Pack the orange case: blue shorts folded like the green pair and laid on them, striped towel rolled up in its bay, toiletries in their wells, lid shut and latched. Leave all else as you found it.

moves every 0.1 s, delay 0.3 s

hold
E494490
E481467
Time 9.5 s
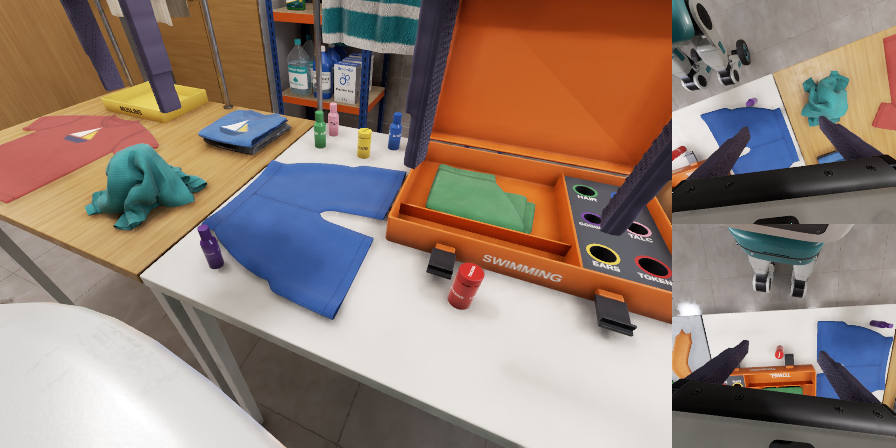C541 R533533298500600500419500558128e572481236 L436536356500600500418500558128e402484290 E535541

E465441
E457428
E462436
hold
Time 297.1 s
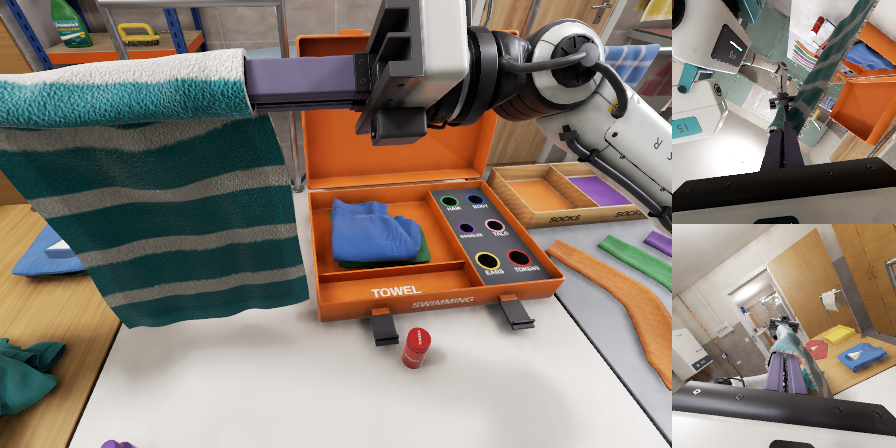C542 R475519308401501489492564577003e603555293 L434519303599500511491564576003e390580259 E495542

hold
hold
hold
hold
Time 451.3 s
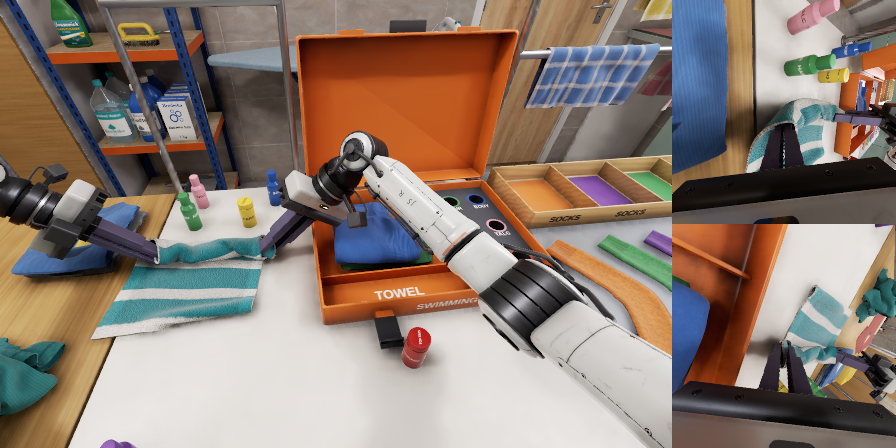C542 R467610355433574494431435467012e555574298 L418611349565575513570434527004e392572268 E495542

R508495501 L498500500
R509495501
R511495502 L498500499
R510494501 L498500499
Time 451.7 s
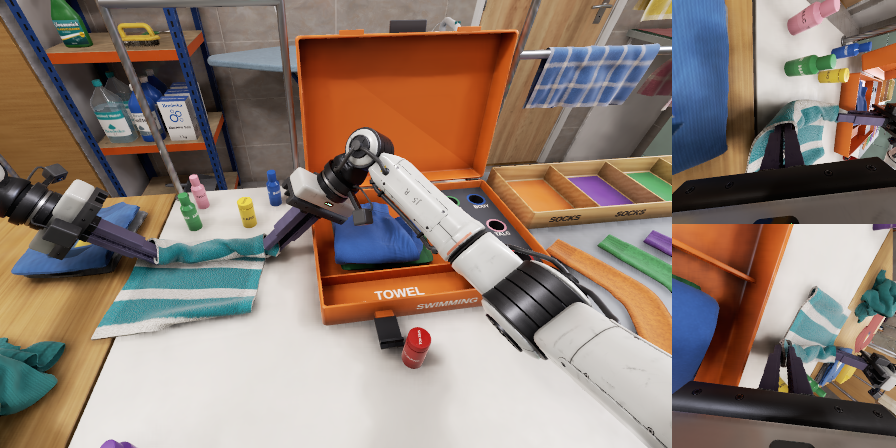C542 R469609355433574494431435467012e556574298 L418611349565575513570434527004e392572268 E495542

R509493501 L498500500
R509494501
R507494501 L499500500
R505495500
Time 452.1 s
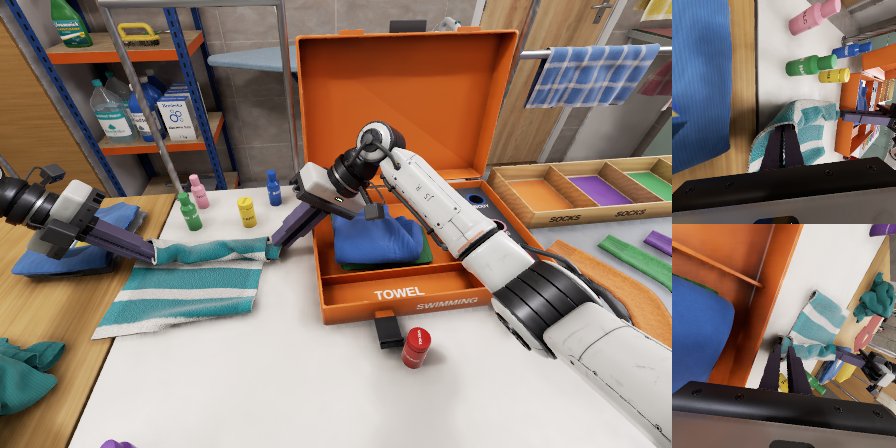C542 R474607355433574495431436467012e559574298 L417611349565575513570434527004e392572268 E495542

R504495500
R503494501 L500501500500500500510
R503494501 L500501500500500500504
R502494500 L500501500500500500505
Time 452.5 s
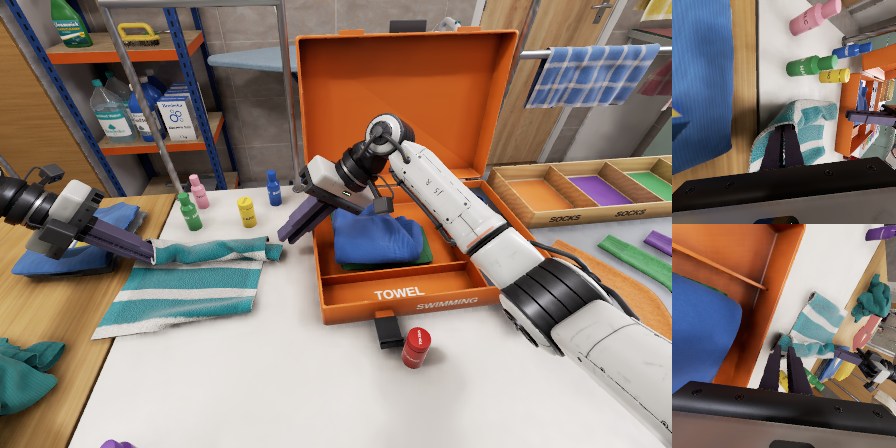C542 R477604356433574494431435467012e561574298 L417611349565575513570434527004e392572268 E495542

R501494500
R501494501 L500501500
R501496501
R501497500
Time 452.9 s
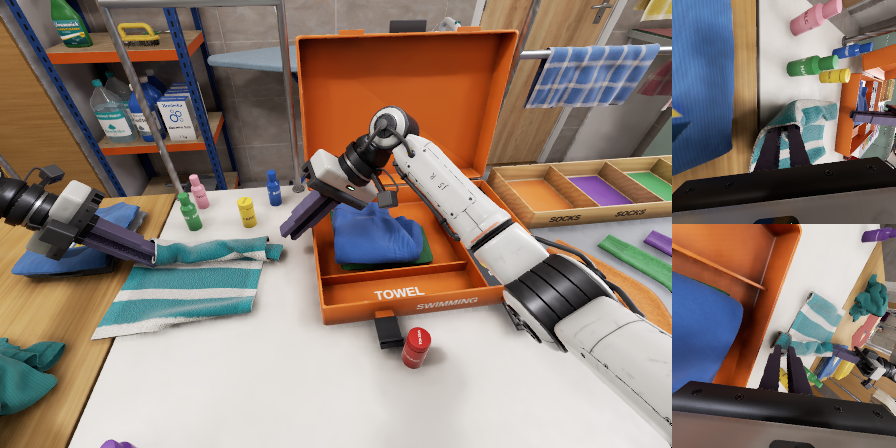C542 R478601356433574494431435467012e562573299 L417611349565575513570434527012e392572268 E495542

L499499500
L498498500
L495496499500500500505
L493494499
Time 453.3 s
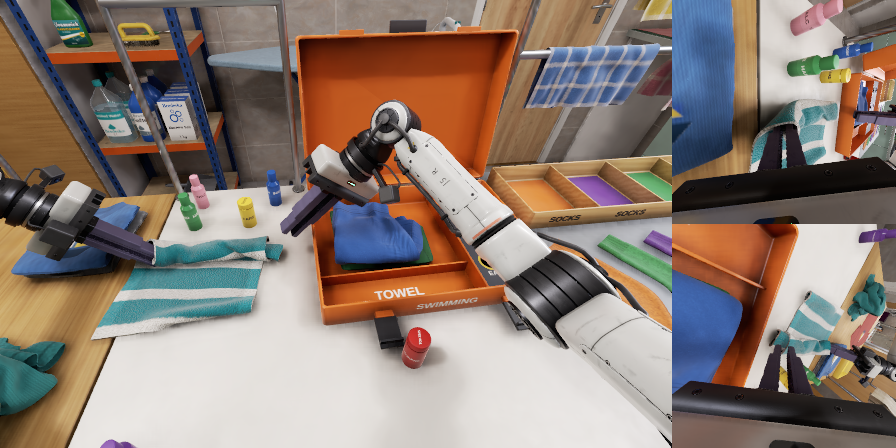C542 R479599356433574494431435467012e562572299 L417611349565575513570434527007e392572268 E495542

L491493498
L490492498500501500496
L489490498
L487489498
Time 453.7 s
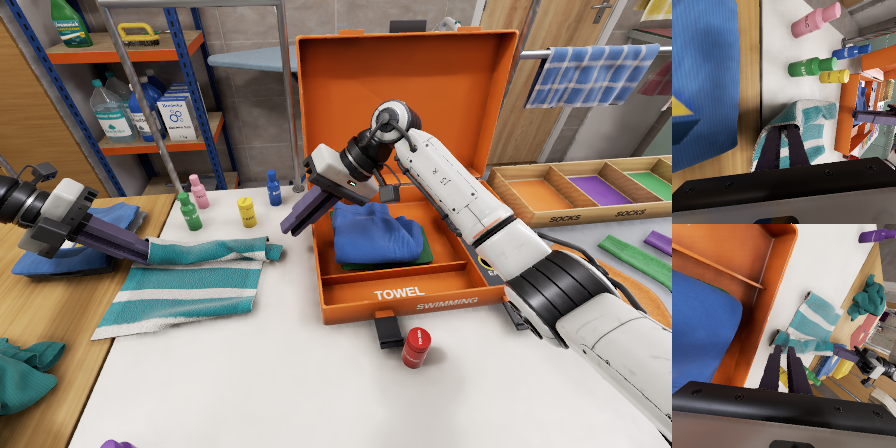C542 R479599356433574494431435467012e563572299 L414609348565575513570434527012e391571268 E495542

L486488497
L487489497
L492493498500500500503
hold
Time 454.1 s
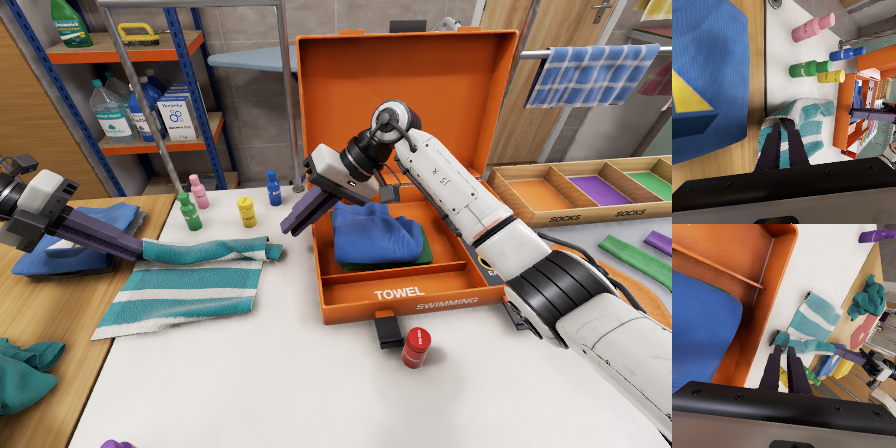C542 R479599356433574494431435467012e563572299 L409605347565575513570434526008e390567269 E495542

hold
L500500501
hold
hold
